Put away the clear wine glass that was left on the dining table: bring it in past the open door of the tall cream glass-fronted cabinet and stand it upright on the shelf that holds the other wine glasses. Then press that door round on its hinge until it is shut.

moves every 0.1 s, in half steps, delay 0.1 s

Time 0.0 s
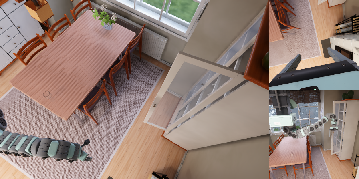C566 R435800260500600500586500449110e382733266

hold
R510504503503500498500
R520514507508502494500
R535526514514504489500
R548538517522506486500
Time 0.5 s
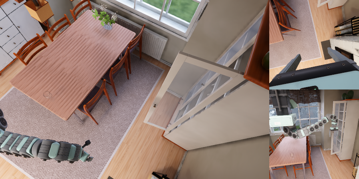C566 R438802261503600504586500448110e383735265

R556544521527506482500
R556546525529506478500
R552546526530508477500e492572466
R549550529532508476500
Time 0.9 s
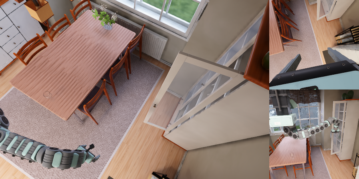C566 R450811266516596523583500445110e385745260

R546548528532510476500
R540552533530510477500e481606482
R536556535529512476500e472616493
R533560540527514472500
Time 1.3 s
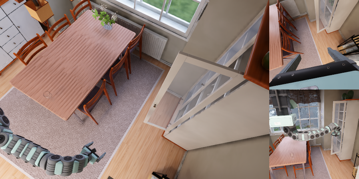C566 R459822272532585541579500439110e383763255

R523562548522516476500
R517556542516518478500
R513552540513518480500
R507554540508518484500
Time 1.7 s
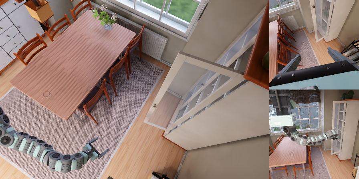C566 R463834281550572547571497430110e377790261

R503552545505518486500
R499554548503518488500
R491560552499520488500
R481564559496522488500
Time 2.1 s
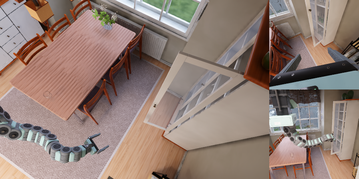C566 R464845290562565543561493421110e372811281

R473566568493524488500
R463566570489524488500
R453564575486522488500
R447560572485520486500
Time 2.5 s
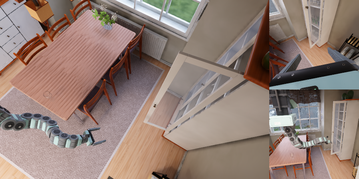C566 R457859304574562528546484413110e362828310

R443556570484518485500
R439550568482516483500e388546614
R433548570484512482500
R429544568486508481500
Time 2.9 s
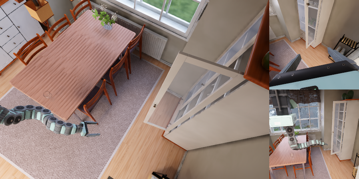C566 R444870318582555511533470411110e340840336

R426544568488504481500
R426542568493500480500
R423538567494496479500e376542515
R419538565496492481500e376542495
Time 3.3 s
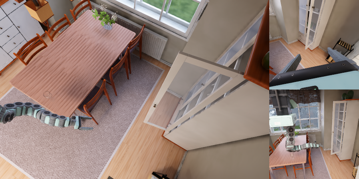C566 R428879331589544506526459413110e315848348

R417538567498490481500e380546470
R415536566502486483500e387544445
R411536564506482485500e395540426
R411534561508480487500e409534405
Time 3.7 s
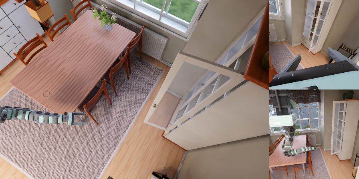C566 R410886345593533513528455415110e289857343

R410534560507476490500e425528386
R405534561510472493500
R406534558512468496500
R406534555513466498500
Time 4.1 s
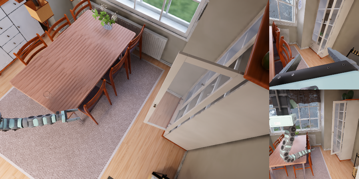C566 R391893358591526532540459418110e272862322

R410530550512464499500
R416524548511462502500
R419524543510462503500
R423524537510464503500
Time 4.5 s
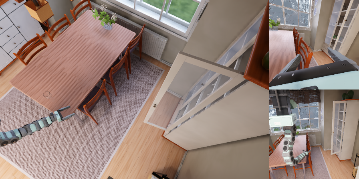C566 R372899368579523557561465429110e274861295

R426520535509464506500
R431516534508462507500e583482438
R434514532508462507500
R434516529506462508500
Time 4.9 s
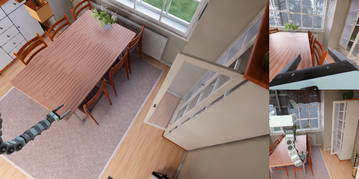C566 R357903375560521577579472446110e288858279

R433512527506462508500
R436512525506464508500
R438510524506464508500
R438510524504462509500
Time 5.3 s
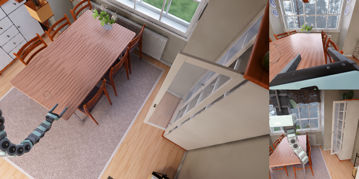C566 R343906381537520591592479467110e305855273

R441508521503462510500
R441504521503462510500
R439506518503462510500
R440506517502464509500
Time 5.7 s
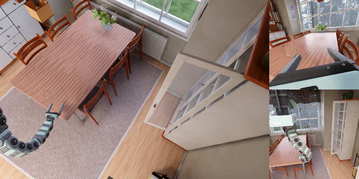C566 R330907385509519598599487493110e322853274

R442504516500464510500
R442504516498464511500
R444504515500464510500
R445502513500466510500
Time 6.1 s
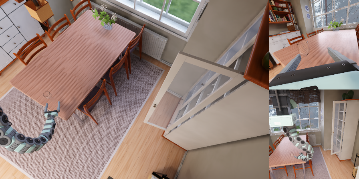C566 R318908389482519597598494519110e336851282

R454502509499470508500
R468502507499478506500
R476500505500486503500e524498529
hold
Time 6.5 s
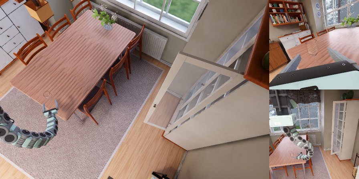C566 R310908391463518591593499538110e345851291

hold
hold
R500500500
hold
R496506511
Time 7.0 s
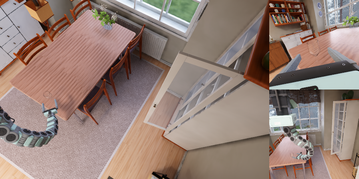C566 R309908391461518591592500539110e347850293

R489510526
R478516544
R473520558500500500497
R469520566
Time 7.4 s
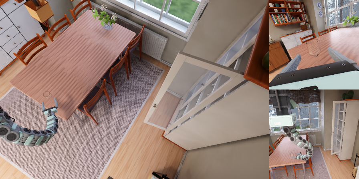C566 R306910396461517591592500539110e344853297

R472518566
R474514559
R475510556498500501497
R481508542
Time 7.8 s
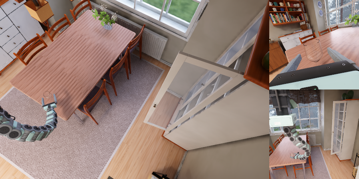C566 R300914410461517591592500540107e339859309

R487506532499500498497
R493504518
R499504506499500498497
R502502499
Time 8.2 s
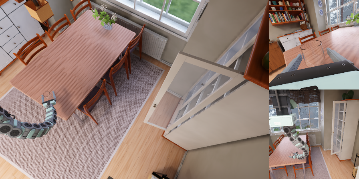C566 R297915417461517590592500540101e336861315

R500500500500500500497
R500500500
R500502500500500500497
hold
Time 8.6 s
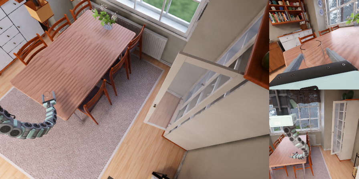C566 R297915417461517590592500540095e336861315

R500500500500500500497
hold
R502500499500500500497
hold
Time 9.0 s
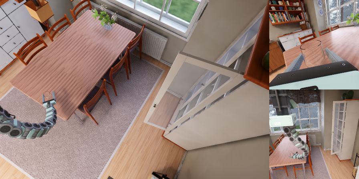C566 R297916417461517590592500540089e336861315

R500500500500500500497
hold
R500500500500500500497
hold
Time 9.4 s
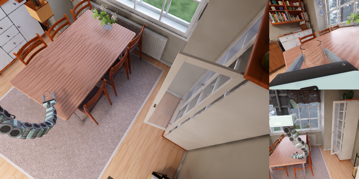C566 R297916417461517590592500540083e336861315

R500500500500500500497
hold
R500500500500500500497
hold
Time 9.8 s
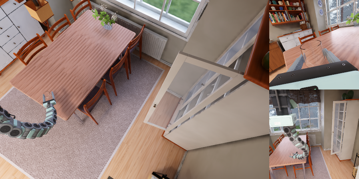C566 R297916417461517590592500540077e336861315

R500500500500500500497
hold
R500500500500500500497
hold
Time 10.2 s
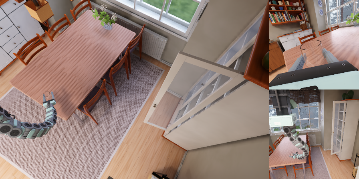C566 R297916417461517590592500540071e336861315

R500500500500500500497
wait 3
R494482499500502500500
R490462503500506500500
R500438513500512500500
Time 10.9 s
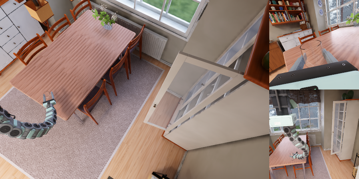C566 R297914417461517591592500539068e336861314

R516418528500518500500
R541414542500524500497
R563420551500528500500
R576428555501528502500
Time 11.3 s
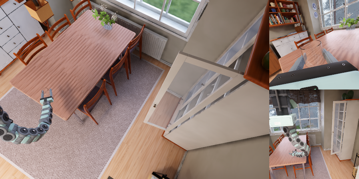C566 R300900422473518595596500527068e332855308

R583432555501528502500
R584432549501526502500
R586432545502524499500
R586432545502522499500
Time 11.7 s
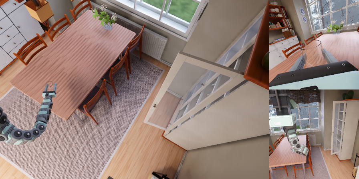C566 R317885433492518598600501508068e327852309

R585430544500520500500
R585430537500518500500
R585426537502518499500
R584428532502516499500
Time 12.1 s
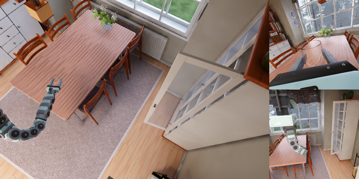C566 R335870442507518598600500493068e327850315

R586426531500514500500
R583424528500514500500e517486540
R579422526500514500500e517486542
R580418523503512500500e524482542
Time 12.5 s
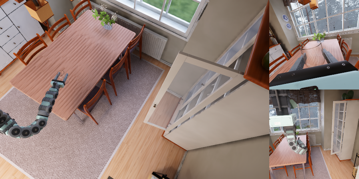C566 R353855448517518597598500483068e331846322

R583420521502512499500e534476542
R582420519500512500500
R579418516500512500500
R578416514500512500500
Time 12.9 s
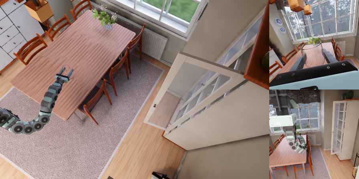C566 R370838453525518595597500474068e338841331

R576414511500512500500
R573410508502512499500
R572410506502514499500
R570408503500514500500
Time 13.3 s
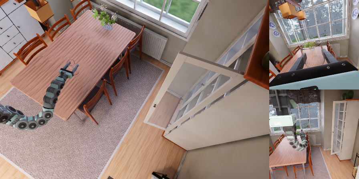C566 R387820455533518593594500467068e347832340

R568406501500514500500
R565406497500516500500
R564404495502516499500
R563402491500518500500
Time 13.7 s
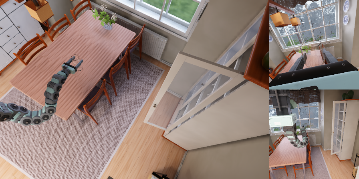C566 R401800455542518589590500457068e356822348

R560398487500518500500
R555400484500520500500
R553400481500522500500
R549396479502522499500e528420527
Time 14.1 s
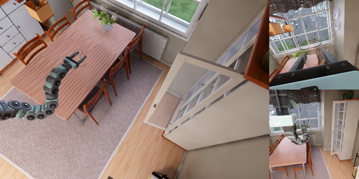C566 R414780452553518583584500446068e364808356

R546400475500522500500
R540402473500522500500
R537414473500520500500
R528432477500516500500
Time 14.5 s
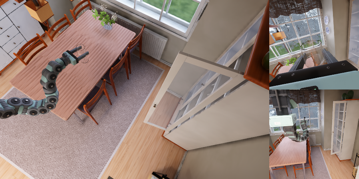C566 R423759447566518573575500433068e369791362

R518454484500512500500
R508474494
hold
hold
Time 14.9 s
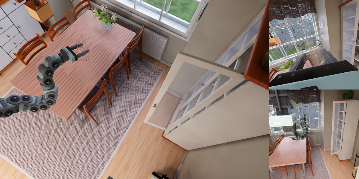C566 R427747443572517568569500427068e370782365

R500502500
hold
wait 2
B502501499
B505502496
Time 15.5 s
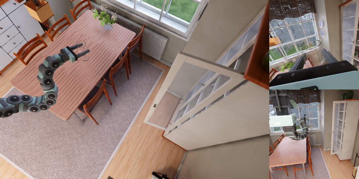C566 R428748443572518568569500427068e370782365

B510503493
B514505491
B517506489
B521508486
